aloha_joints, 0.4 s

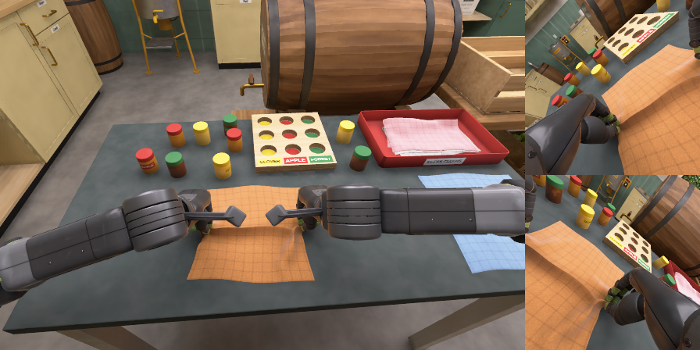R joints 81 45 -92 130 -142 83 -93, 420 -115 29, 1 3 -100, 100 4 1, 0, tips 16 39 123, 22 53 125, 4 54 125, -12 48 122, -27 50 110. L joints 58 38 -66 129 30 -95 72, 420 100 29, 0 -3 -100, -100 5 -1, 0, tips 15 -42 125, 20 -54 127, 2 -48 125, -13 -47 122, -28 -49 109. Torso joints 244. Base. Head -3 42. Camera 118 -4 512, 68 -4 -73, -5 -100 0
[1.009, 0.667, -1.160, 2.256, 0.527, -1.663, 1.264, 0.00, 0.015, -0.042, 0.125, 0.020, -0.054, 0.127, 0.002, -0.048, 0.125, -0.013, -0.047, 0.122, -0.028, -0.049, 0.109, 1.413, 0.780, -1.604, 2.275, -2.486, 1.450, -1.617, 0.00, 0.016, 0.039, 0.123, 0.022, 0.053, 0.125, 0.004, 0.054, 0.125, -0.012, 0.048, 0.122, -0.027, 0.050, 0.110, 0.244, 0.000, 0.000, 0.000, -0.052, 0.734]

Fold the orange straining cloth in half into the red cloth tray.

[1.039, 0.661, -1.129, 2.271, 0.573, -1.703, 1.258, 0.00, 0.019, -0.076, 0.107, 0.019, -0.032, 0.116, 0.004, -0.040, 0.121, -0.013, -0.048, 0.122, -0.028, -0.050, 0.109, 1.448, 0.785, -1.577, 2.291, -2.432, 1.473, -1.629, 0.00, 0.019, 0.067, 0.109, 0.019, 0.036, 0.118, 0.004, 0.046, 0.121, -0.012, 0.048, 0.122, -0.027, 0.051, 0.110, 0.244, 0.000, 0.000, 0.000, -0.052, 0.734]
